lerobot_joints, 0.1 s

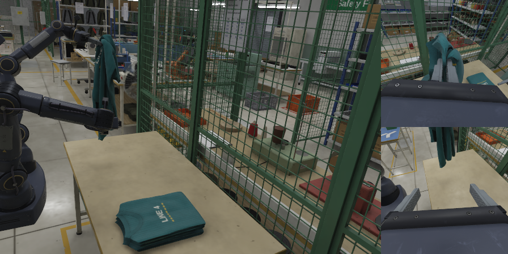R joints -21 8 -32 96 49 79 -103, 441 -135 422, 16 88 -45, 98 -17 1, 110. L joints 14 1 17 50 13 63 -31, 504 291 735, 89 -37 -27, -39 -92 0, 8. Torso joints 537. Base. Camera 230 -1379 904, 43 83 -35, 90 -43 8
{"right_j1.pos": -21.5, "right_j2.pos": 8.4, "right_j3.pos": -32.0, "right_j4.pos": 95.6, "right_j5.pos": 48.9, "right_j6.pos": 79.5, "right_j7.pos": -102.9, "right_grip.pos": 100, "left_j1.pos": 13.7, "left_j2.pos": 0.5, "left_j3.pos": 17.1, "left_j4.pos": 50.1, "left_j5.pos": 13.2, "left_j6.pos": 62.9, "left_j7.pos": -31.5, "left_grip.pos": 7, "t1.pos": 537.2, "forward.pos": 0.0, "left.pos": 0.0, "turn_left.pos": 0.0}

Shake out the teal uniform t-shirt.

{"right_j1.pos": -21.5, "right_j2.pos": 8.3, "right_j3.pos": -32.0, "right_j4.pos": 95.7, "right_j5.pos": 48.9, "right_j6.pos": 79.5, "right_j7.pos": -102.8, "right_grip.pos": 100, "left_j1.pos": 10.8, "left_j2.pos": 4.5, "left_j3.pos": 19.1, "left_j4.pos": 40.2, "left_j5.pos": 7.4, "left_j6.pos": 68.0, "left_j7.pos": -27.2, "left_grip.pos": 4, "t1.pos": 537.1, "forward.pos": 0.0, "left.pos": 0.0, "turn_left.pos": 0.0}
